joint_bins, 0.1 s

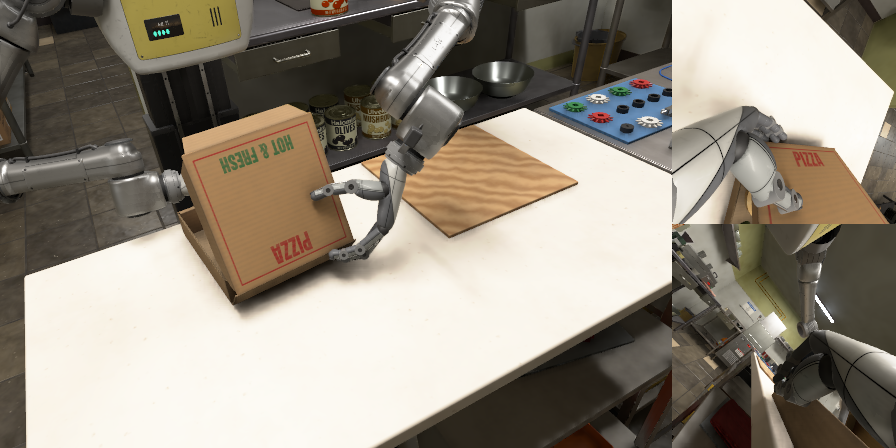R joints 5 47 -54 133 100 -19 -85, 306 19 33, 23 75 -62, -13 65 75, 0, tips 18 47 133, 25 58 135, 6 54 134, -11 55 131. L joints 59 52 -72 100 108 -45 97, 596 52 94, -38 -90 -22, -42 -4 90, 84, tips 11 -1 134, 25 -99 135, 8 -103 135, -11 -116 130. Torso joints 801. Base. Camera 1192 -208 579, -73 34 -60, 47 88 -8

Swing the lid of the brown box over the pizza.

128 128 128 128 128 128 128 0 128 128 128 128 128 128 128 128 128 128 128 128 128 129 127 131 124 131 129 160 128 127 128 128 129 128 128 128 128 128 128 128 128 128 128 128
